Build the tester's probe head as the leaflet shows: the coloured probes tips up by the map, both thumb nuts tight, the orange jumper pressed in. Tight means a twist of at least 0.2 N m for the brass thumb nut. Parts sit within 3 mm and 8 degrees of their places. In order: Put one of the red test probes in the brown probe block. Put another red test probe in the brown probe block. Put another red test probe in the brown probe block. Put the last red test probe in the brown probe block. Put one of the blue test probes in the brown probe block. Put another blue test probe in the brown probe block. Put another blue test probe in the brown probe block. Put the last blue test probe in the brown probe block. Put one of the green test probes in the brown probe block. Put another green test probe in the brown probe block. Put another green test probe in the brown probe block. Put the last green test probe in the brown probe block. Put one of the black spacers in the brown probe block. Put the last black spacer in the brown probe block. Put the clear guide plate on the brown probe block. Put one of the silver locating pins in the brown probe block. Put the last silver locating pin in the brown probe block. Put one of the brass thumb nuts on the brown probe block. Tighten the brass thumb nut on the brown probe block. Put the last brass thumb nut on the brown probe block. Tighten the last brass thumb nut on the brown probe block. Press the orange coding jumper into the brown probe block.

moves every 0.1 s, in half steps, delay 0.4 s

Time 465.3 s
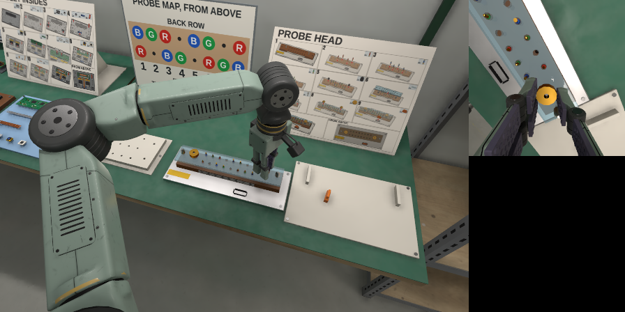C551 R521635349500600500585500553024e434580324

R498500502500612500500
R498500502502608500500
R498500502502610500500
R498498502502594502515
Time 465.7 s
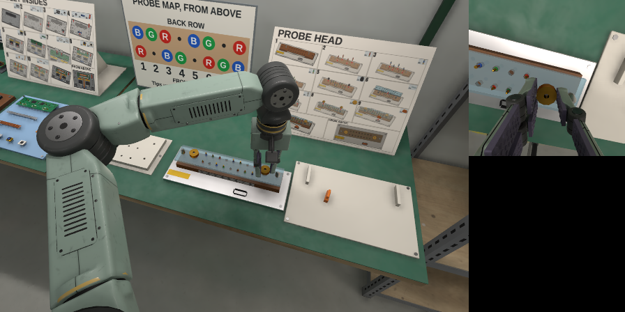C551 R521635349500600500596500473024e434585325

R498494502500516502506
R500492502500434500500
R500494500500398500500
R500498500500392500500
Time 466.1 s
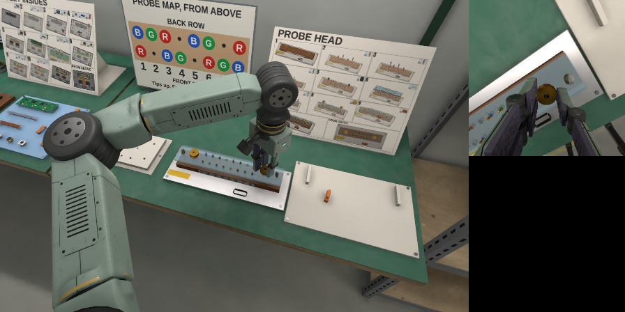C551 R520635349500600500549500413025e434588325

R500500500500392500500
R500500500500388500500
R500502500500392500500
R500504500500390500500
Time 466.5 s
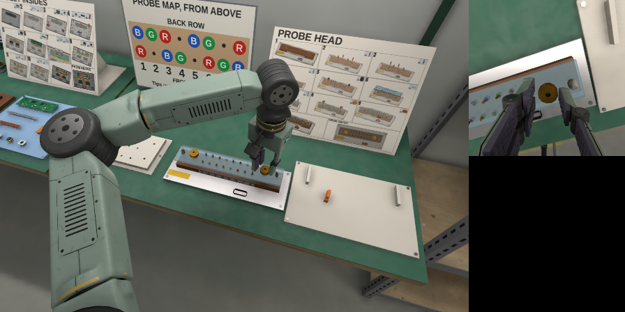C551 R520634349500600500591500458030e434584325

R502504500500392500500
R500504500500390500500e502488498
R500502500500390500500
R500502500500392498500
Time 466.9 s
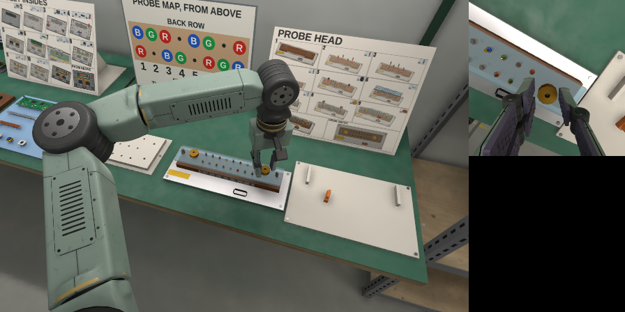C551 R520634349500600500592500539030e434580324

R500500500502390500500
R500500500500396500500
R500500498500434500500
hold
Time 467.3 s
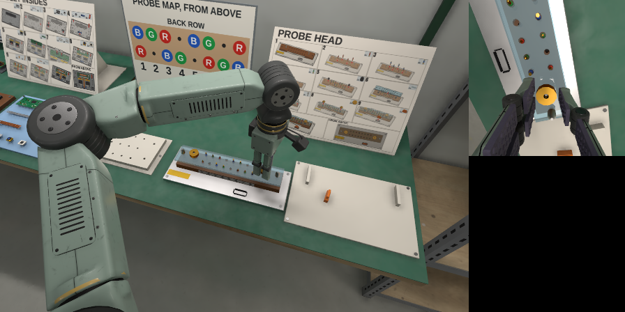C551 R520635349500600500534500594030e434576323

hold
hold
R500500502500546500488
R500500500500592500500
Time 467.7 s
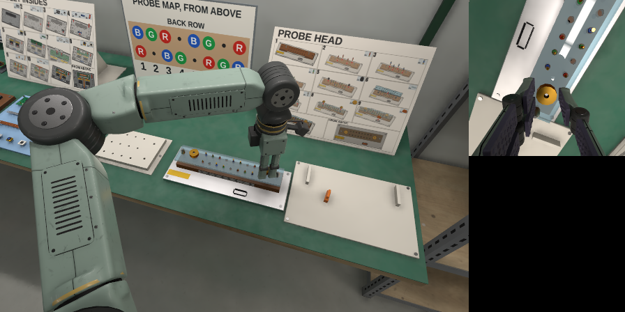C551 R520635349500600500484500599030e434573322

R500500500500608500500
R500500500500612500500
R500500500500608500500
R500500500500608500493
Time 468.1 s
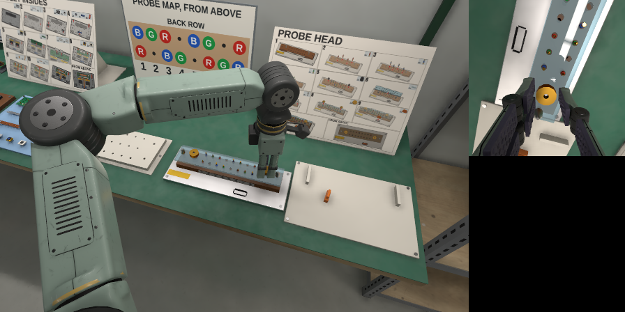C551 R520635349500600500517500598025e434575323

R498500500500610500504
R498500500500610500500
R498500500500610502500
R498500500500610502500
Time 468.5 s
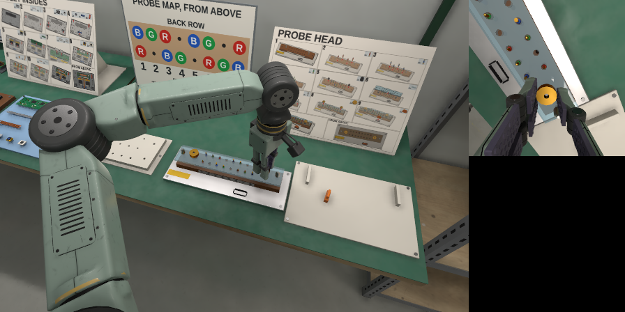C551 R521635349500600500584500554024e434580324

R498498502500610500500
R498498502500610500500
R498498502502610500500
R498498502502594500515
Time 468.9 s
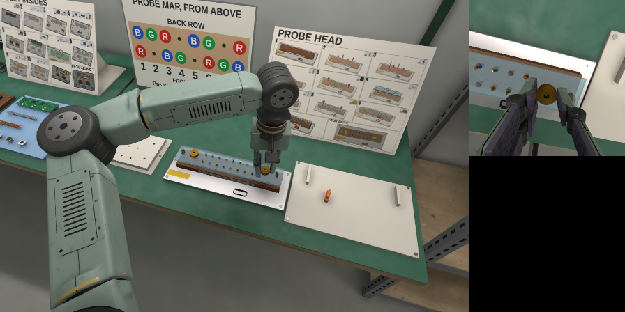C551 R521635349500600500596500474024e434585325

R498494502502516500506
R500492500500434500500
R502494500500398500500
R500498500500390500500
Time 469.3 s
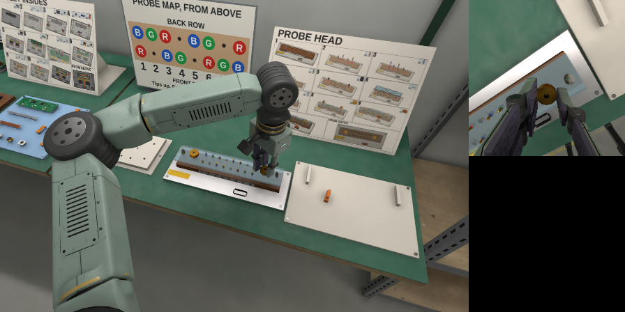C551 R520635349500600500549500413025e434588325

R500500500500390500500
R500500500500390500500
R500502500500390500500
R500504500500390500500
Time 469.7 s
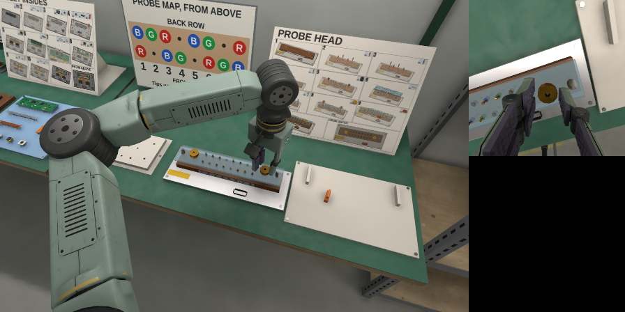C551 R520634349500600500591500458030e434584325

R500504500500388498500
R500504500500388498500
R500502500500390500500
R500502500500390500500
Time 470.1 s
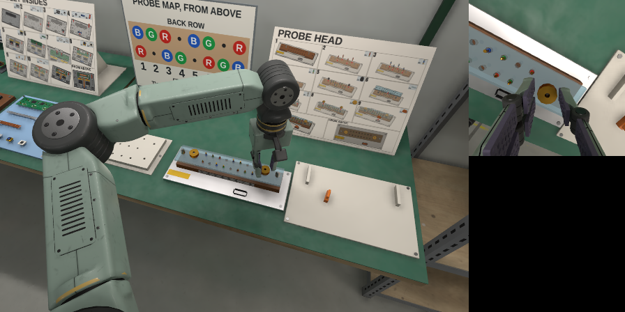C551 R520634349500600501592500539030e434580324

R500500500500392500500
R500500500500408498488
R500500500500482498500
R498500500500564500500
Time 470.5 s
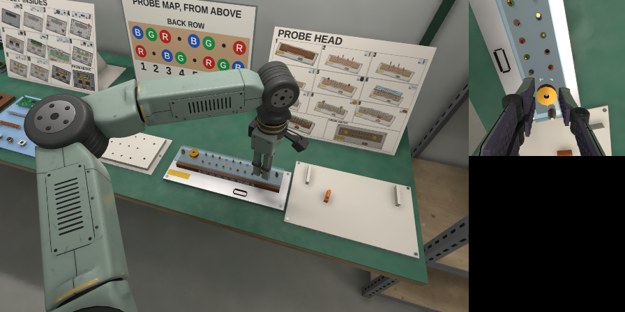C551 R520635349500600500532500595030e434575323

R500500500500602500500
R500500500500612500500
R500500500500610500493
R498500500500610502504
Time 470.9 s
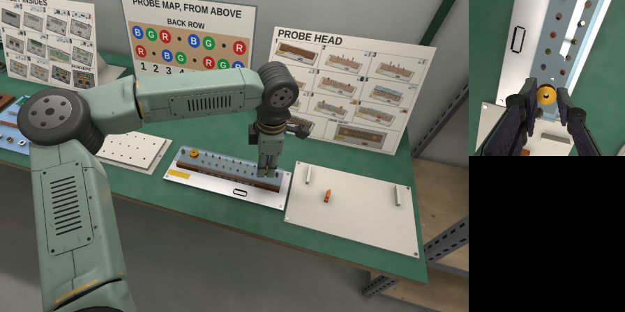C551 R520635349500600500517500598024e434574322

R498500500500608502500
R498500500500608500500
R498500500500612500500
R498500500500610500500
